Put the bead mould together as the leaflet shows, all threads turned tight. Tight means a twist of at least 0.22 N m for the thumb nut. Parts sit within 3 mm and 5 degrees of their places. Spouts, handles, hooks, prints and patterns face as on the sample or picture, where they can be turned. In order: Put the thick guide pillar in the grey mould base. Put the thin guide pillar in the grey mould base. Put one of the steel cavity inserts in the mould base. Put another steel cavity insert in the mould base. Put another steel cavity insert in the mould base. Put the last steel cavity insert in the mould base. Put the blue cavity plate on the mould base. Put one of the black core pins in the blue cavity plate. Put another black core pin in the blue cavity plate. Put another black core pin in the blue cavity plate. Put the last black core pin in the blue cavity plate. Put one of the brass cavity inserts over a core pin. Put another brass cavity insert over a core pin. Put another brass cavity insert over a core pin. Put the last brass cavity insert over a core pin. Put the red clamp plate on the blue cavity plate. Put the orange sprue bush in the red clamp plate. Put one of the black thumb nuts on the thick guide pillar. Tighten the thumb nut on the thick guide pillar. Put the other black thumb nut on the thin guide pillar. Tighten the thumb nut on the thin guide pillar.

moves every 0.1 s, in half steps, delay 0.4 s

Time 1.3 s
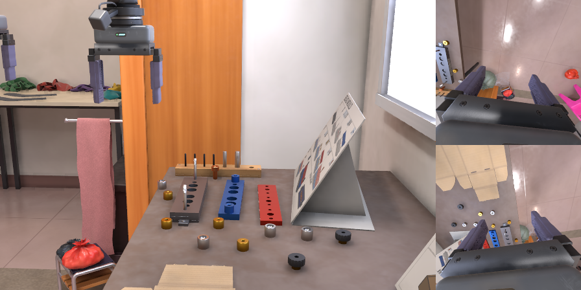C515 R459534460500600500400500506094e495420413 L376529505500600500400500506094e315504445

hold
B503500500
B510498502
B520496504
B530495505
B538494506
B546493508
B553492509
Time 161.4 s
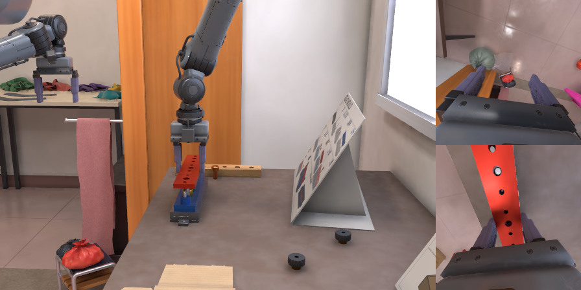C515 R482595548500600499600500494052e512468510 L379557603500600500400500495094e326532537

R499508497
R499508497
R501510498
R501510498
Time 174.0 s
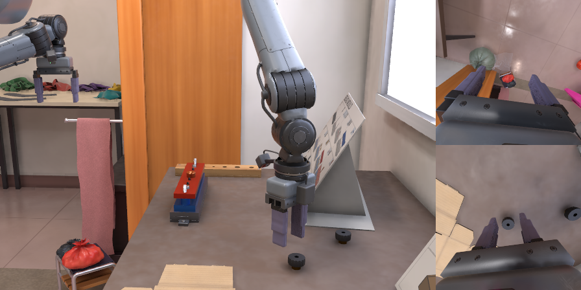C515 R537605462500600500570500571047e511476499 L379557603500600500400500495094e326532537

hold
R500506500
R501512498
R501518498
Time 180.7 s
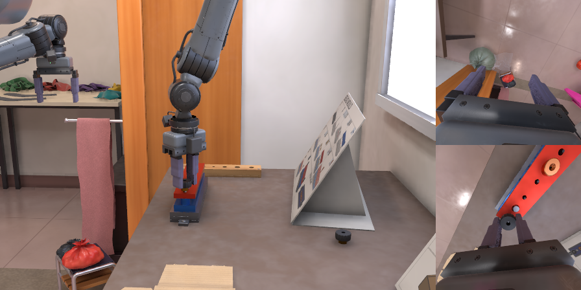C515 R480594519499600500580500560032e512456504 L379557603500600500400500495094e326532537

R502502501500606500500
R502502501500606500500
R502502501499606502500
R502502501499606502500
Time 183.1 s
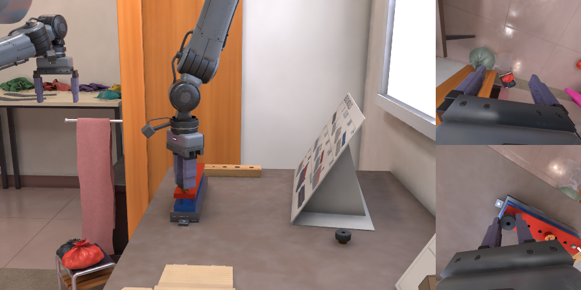C515 R480595519499600500453500588032e512457503 L379557603500600500400500495094e326531537

R500500500500394500500
R502500501500396500500
R500500500500396500500
R500500500502396501500
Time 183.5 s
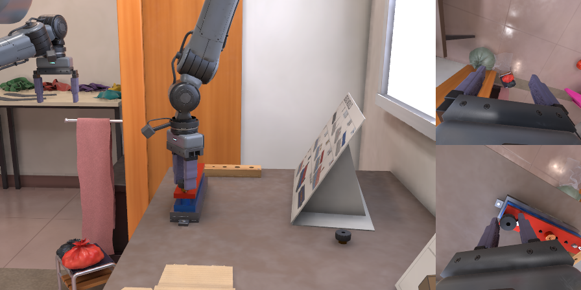C515 R480595519500600500438500579041e512457503 L379557603500600500400500495094e326532537

R500500500502396501500
R500500500501396498500e501502496
R500500500501394498500
R500500500500394500500
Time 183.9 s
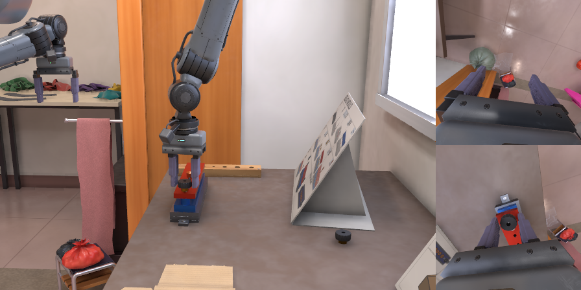C515 R480595519499600500400499510041e512457504 L379557603500600500400500495094e326531537

R501500498500396500500
R500500500500396500500
R500500500501396498500
R500500500503396499500
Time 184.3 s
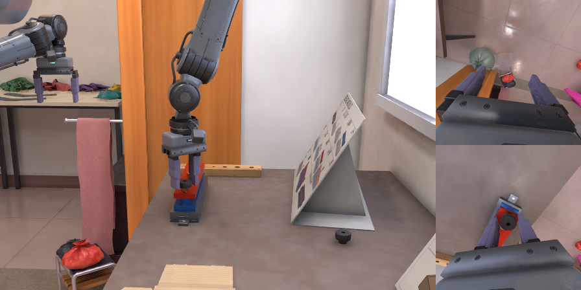C515 R480595519499600500431500428041e512457503 L379557603500600500400500495094e326532537

R500500500502396501500
R500498500500394500500
R500498500501394498500
R500500500501396498500
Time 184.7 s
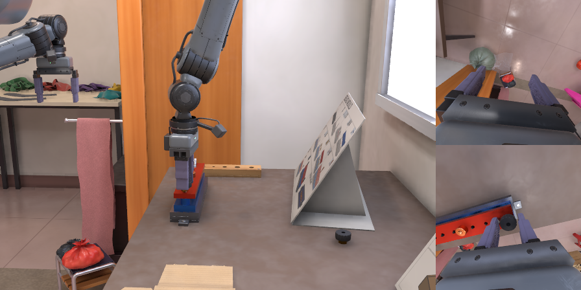C515 R480595519500600500494500400041e512457504 L379557603500600500400500495094e326532537

R500500500500396500500
R500500500500396500500
R499500502500396500500
R500500500500396500500
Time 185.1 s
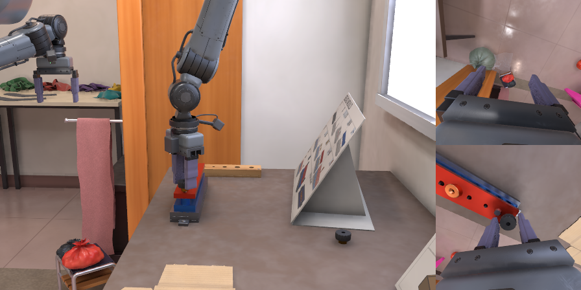C515 R480594519499600500568501426041e512457504 L379557603500600500400500495094e326532537

R500500500502396501500
R500500500502396501500e501498496
R500500500501400498460
R499500502501432498500
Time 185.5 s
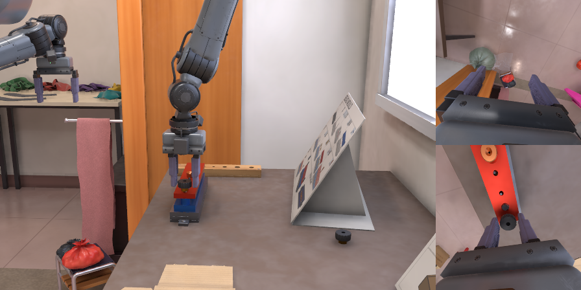C515 R480595519500600500600500497041e512457505 L379557603500600500400500495094e326532537

R500500500500466500500
hold
R501500498500496500500
hold
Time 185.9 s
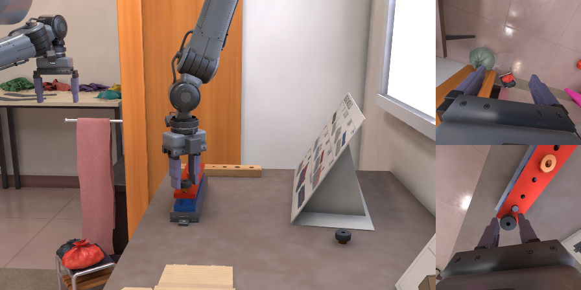C515 R480595519500600500573500569041e512457505 L379557603500600500400500495094e326532537

hold
hold
hold
R501500498500546500500
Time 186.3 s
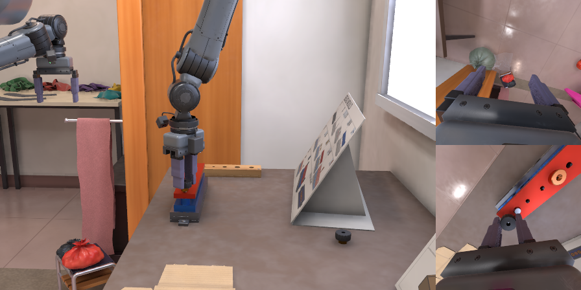C515 R480595519499600501561500579032e512457505 L379557603500600500400500495094e326532537

R501500498500590500500
R501500498499604502500
R501500498497604501500
R500500500497604501500
R500500500500604500500
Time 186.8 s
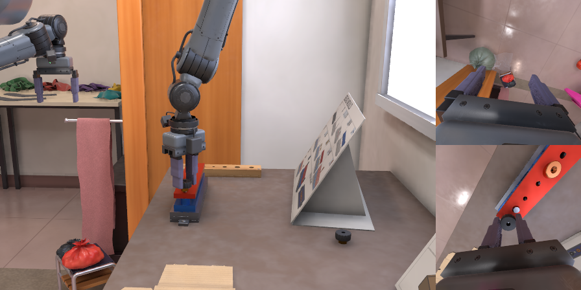C515 R480595519499600501578500562032e512457505 L379557603500600500400500495094e326532537

R500500500500606500500
R500500500499606502500
R500500500499604502500
R500500500499604502500
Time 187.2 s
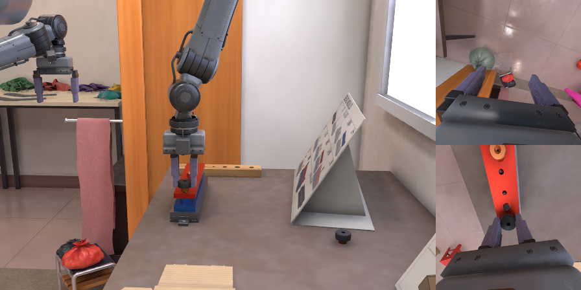C515 R480595519500600500599501488032e512457505 L379557603500600500400500495094e326532537

R500500500499606502500
R500500500499606502500
R500500500499604502500e501500491
R500500500500604500500
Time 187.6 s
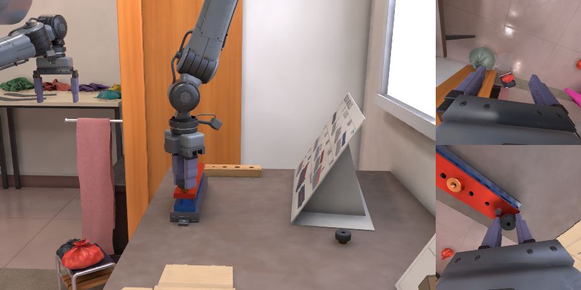C515 R480595519500600500560500420032e512457505 L379557603500600500400500495094e326532537

R500500500500606500500
R500500500499604502500
R500500500499604502500
R500500500499604502500
